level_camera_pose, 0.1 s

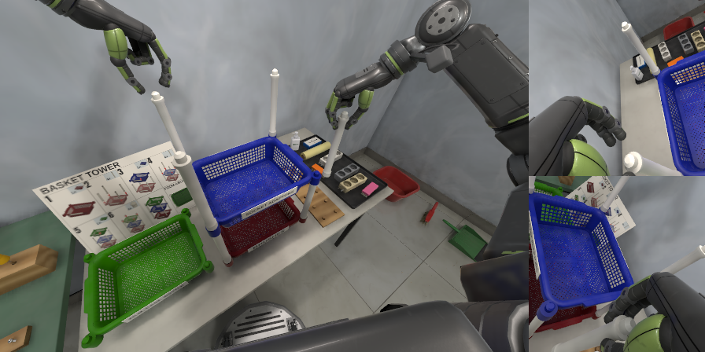R 200 243 410, 0 100 0, -97 0 26, 12, tips 15 32 124, 24 60 125, 6 58 125, -10 41 58, -21 40 53. L -238 140 397, -1 100 0, -61 -1 -79, 36, tips 15 -21 124, 23 -72 125, 6 -73 125, -10 -40 66, -22 -39 60. Base. Head -10 47. Camera 693, 0 73 68, 100 0 0
R550561353500600500403500526012t500500500i500500500m500500500r500500500l500500500 L441535349499600500439499421036t500500500i500500500m500500500r500500500l500500500 B500500500 E500500

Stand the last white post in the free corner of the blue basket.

R544547348501600500403501525000t501515496i498492498m499493497r500501499l500501498 Ll500500499
